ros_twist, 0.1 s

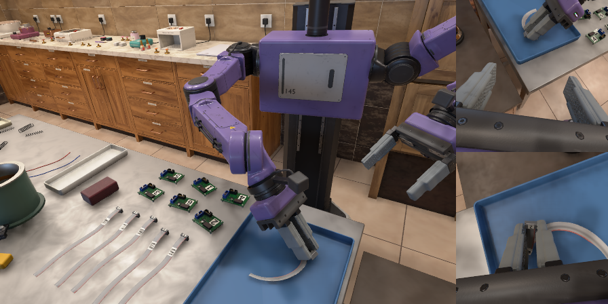R 667 71 824, 23 59 -77, 93 -36 0, 17. L 538 200 925, 53 -58 -61, -74 -68 1, 94. Camera 1044 91 1263, -78 -33 -52, -35 93 -7

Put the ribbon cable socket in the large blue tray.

right_twist: {linear: {x: -0.001, y: -0.004, z: 0.005}, angular: {x: 0.00, y: 0.00, z: 0.00}}
right_gripper: {position: 0.000}
left_twist: {linear: {x: 0.000, y: 0.000, z: 0.000}, angular: {x: 0.00, y: 0.00, z: 0.00}}
left_gripper: {position: 0.094}
